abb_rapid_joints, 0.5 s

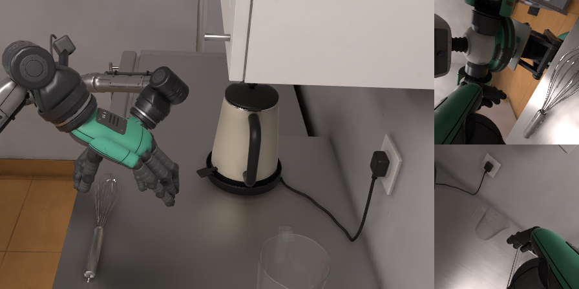R joints 152 31 -86 63 -88 100 -148, 585 -183 318, 0 0 -100, 100 0 0, 96, tips 15 -12 123, 21 106 124, 4 106 125, -13 107 122, -28 104 102. L joints 122 23 -82 58 148 -115 -136, 525 47 123, -1 -59 -81, 100 -2 0, 96, tips 15 12 123, 21 -106 124, 4 -106 126, -13 -107 121, -28 -104 103. Torso joints 116. Camera 659 -763 821, 6 80 -59, 100 -4 6
T_ROB_R: MoveAbsJ [152.3,30.9,-86.1,62.8,-87.7,100.0,-147.7], vmax, fine, tool0;
T_ROB_R: g_MoveTo 96.0;
T_ROB_R: Set_thumb [14.9,-12.0,123.1];
T_ROB_R: Set_index [21.1,105.6,124.2];
T_ROB_R: Set_middle [3.9,106.3,125.3];
T_ROB_R: Set_ring [-12.6,106.7,121.6];
T_ROB_R: Set_little [-28.1,104.3,102.2];
T_ROB_L: MoveAbsJ [122.5,23.0,-81.8,58.1,148.1,-114.5,-135.5], vmax, fine, tool0;
T_ROB_L: g_MoveTo 96.0;
T_ROB_L: Set_thumb [14.9,12.2,123.0];
T_ROB_L: Set_index [21.4,-105.7,124.2];
T_ROB_L: Set_middle [4.0,-105.8,125.7];
T_ROB_L: Set_ring [-12.6,-107.0,121.3];
T_ROB_L: Set_little [-27.6,-103.6,102.6];
Set_torso [116.4];

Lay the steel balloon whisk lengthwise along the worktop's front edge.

Stop;
